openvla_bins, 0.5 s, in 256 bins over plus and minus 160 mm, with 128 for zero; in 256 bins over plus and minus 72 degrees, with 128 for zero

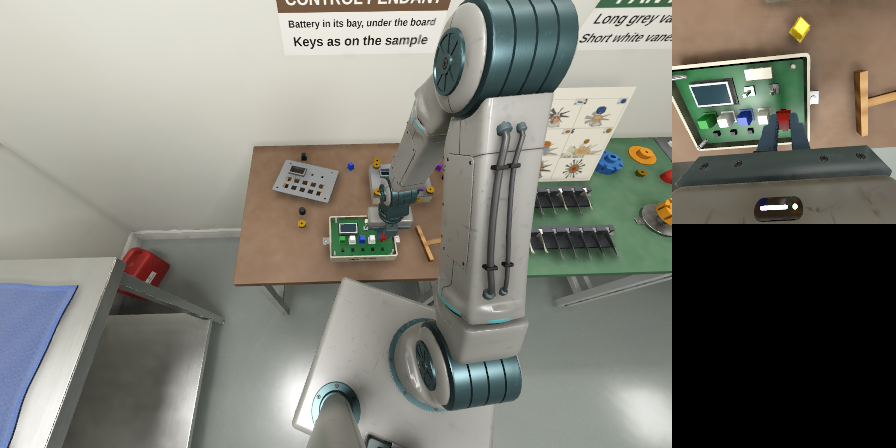R 141 30 801, 0 47 88, 100 -3 1, 15. Base. Camera 785, 0 -47 -88

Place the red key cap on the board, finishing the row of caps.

129 131 133 128 128 128 26 128 128 128
